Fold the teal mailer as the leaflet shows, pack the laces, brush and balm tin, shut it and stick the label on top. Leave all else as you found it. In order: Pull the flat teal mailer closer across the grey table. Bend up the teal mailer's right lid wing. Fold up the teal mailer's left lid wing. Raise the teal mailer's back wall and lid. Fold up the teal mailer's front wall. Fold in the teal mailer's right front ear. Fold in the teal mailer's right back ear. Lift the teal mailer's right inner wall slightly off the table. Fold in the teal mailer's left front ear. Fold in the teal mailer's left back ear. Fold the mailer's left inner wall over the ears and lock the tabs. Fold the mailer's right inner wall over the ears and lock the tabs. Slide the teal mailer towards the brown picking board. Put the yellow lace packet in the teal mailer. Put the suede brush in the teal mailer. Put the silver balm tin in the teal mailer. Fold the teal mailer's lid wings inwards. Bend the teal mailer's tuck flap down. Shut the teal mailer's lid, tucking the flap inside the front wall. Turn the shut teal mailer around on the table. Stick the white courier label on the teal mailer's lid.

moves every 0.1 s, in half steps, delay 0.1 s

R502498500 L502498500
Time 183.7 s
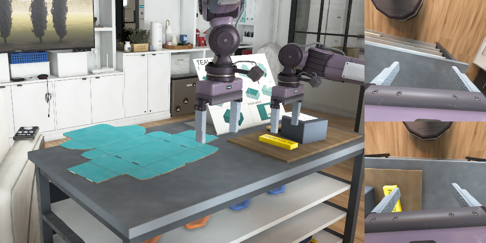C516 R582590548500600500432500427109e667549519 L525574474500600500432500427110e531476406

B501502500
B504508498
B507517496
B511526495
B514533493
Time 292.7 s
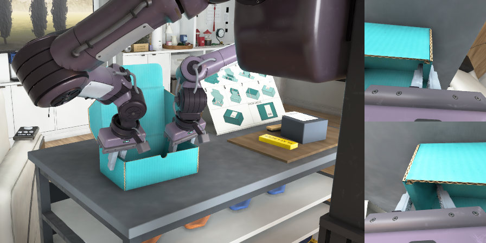C516 R504611541487588546419517444048e575519542 L460607506474589538417500444009e454528407

hold
R504502501500500498460
R504502501500500498460
R504502501500500500460
hold
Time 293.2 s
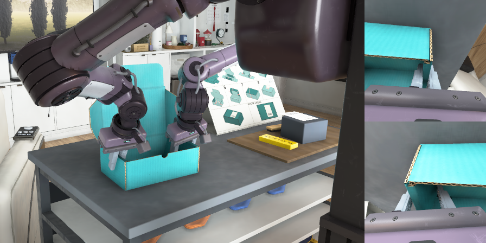C516 R504611541486588546419517444047e575519543 L460607506474589538417500444009e454528407

hold
R507500505502502498468
hold
R504510501
R506520501
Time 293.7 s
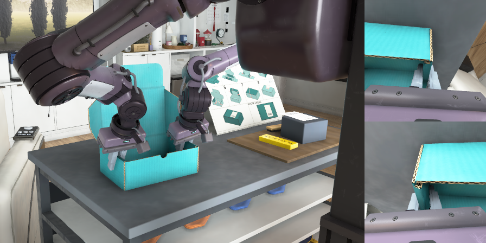C516 R505611541484588544418513444014e577518544 L460607506474589537417499444009e454528407

R507528503
R507534503
R509538502
hold
hold
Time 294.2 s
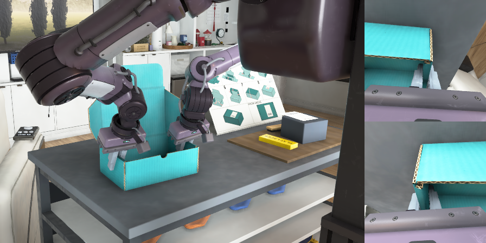C516 R504611541482589543418511443013e579518544 L460607506474589537417499444009e454528407

hold
hold
hold
R509538502510502488510
R509538502510502488505
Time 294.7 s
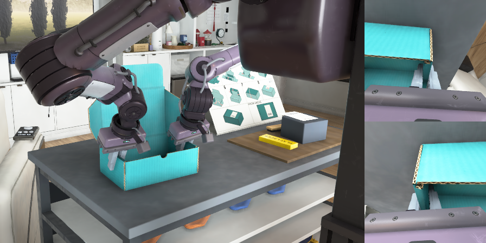C516 R504611541482588543418511443013e579518544 L460607506474589537417499444009e454528407

hold
R507536503
hold
R501512504509502492500
R503514504
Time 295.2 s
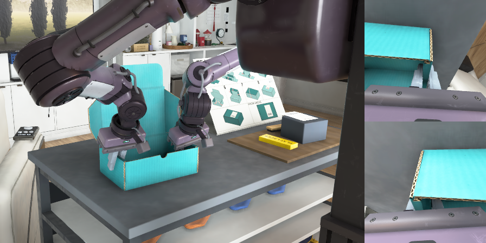C516 R505614541485589544419514443018e577520543 L460607506474589537417500444009e454528407

R503522504
R501530504
R503530504
R503530504
hold
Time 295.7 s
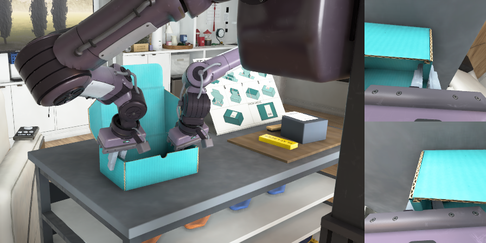C516 R505614541486589544419515443019e576520543 L460607506474589537418499443009e454528407

hold
R503514504506504499513
R501500504
R501488504505502503500
R500474502504502507500e508486511
R501456496497502515500e527478521
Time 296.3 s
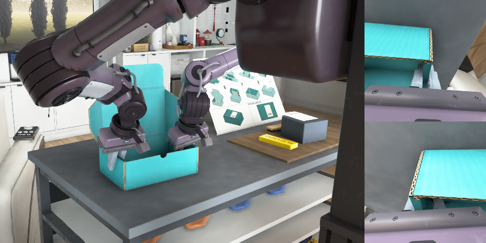C516 R505614541486589543419515443030e577520543 L460607506474589537417500444009e454528407

R504442491490502520500e549474529
R511432485489500517500e546472525
R516424480494500509500e528474519
R519422476e511478512
R517428476
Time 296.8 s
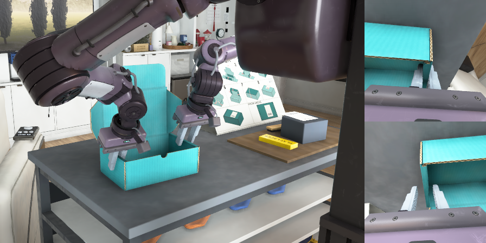C516 R506600539475589538418501443032e587513549 L460607506474589538417500444009e454528407

R511454485
hold
hold
hold
hold
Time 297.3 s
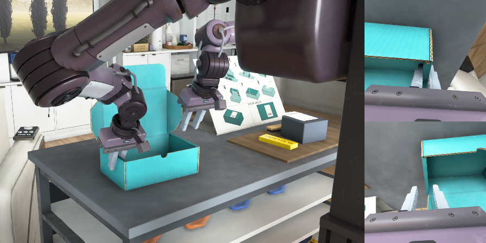C516 R509587535474589538417500444032e587510550 L460607506474589538417500444009e454528407

hold
hold
R504500499
hold
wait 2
L515500501500494500500
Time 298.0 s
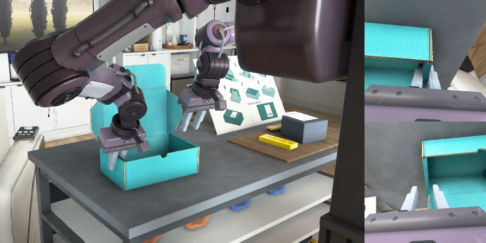C516 R510588535474589538417500444032e588511550 L460607506474589538417500444009e454528407

L529500502500488500500
L544500503500486500500
L552500505500484500500
L558500506500482500500
L557500507500480500500e532532536
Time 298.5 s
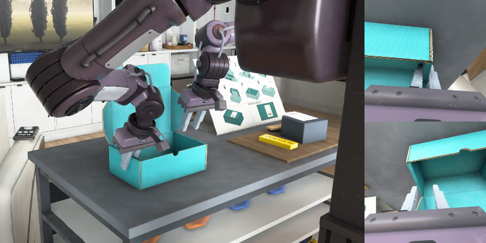C516 R509588535474589538417500444032e588511550 L470607507470589534425500434009e457533410

L557500509500480500500
L555500507500482500500
R502500498 L546500505500484500500
L536500505500488500500
L521500502500494500500
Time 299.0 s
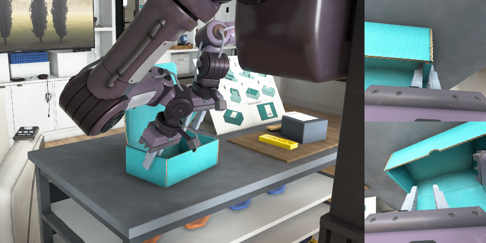C516 R510588535474589538417500444032e588510550 L483607509464589529438500422009e467542418

L508500500
hold
hold
B500496500
B500485500
B500471500
